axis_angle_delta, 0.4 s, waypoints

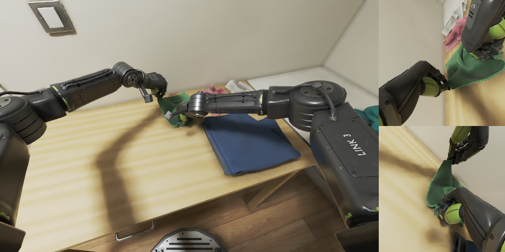R 584 30 816, 4 2 -100, 91 42 4, 0, tips 18 46 121, 22 60 126, 4 55 124, -12 53 122, -28 55 109. L 681 139 899, 35 11 -93, -60 79 -13, 0, tips 16 -40 125, 22 -54 126, 3 -48 126, -13 -47 122, -28 -49 109. Base. Head 0 49. Camera 101 1 1345, 66 0 -75, 0 -100 0

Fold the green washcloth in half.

right position: 0.0 0.1 -0.5; rotation: -0.43 0.89 0.17 0.4; thumb: 0.1 2.4 -1.3; index: -0.2 -2.2 -0.9; middle: 0.1 -0.8 -0.3; ring: 0.0 -0.1 0.0; little: 0.0 -0.1 0.0
left position: 0.0 0.0 0.0; thumb: 0.5 -3.8 -2.1; index: -0.3 2.2 -1.1; middle: 0.2 1.1 -0.7; ring: 0.0 -0.1 0.0; little: 0.0 0.0 0.0
base: 0.0 0.0 0.0
head: -0.1 0.0
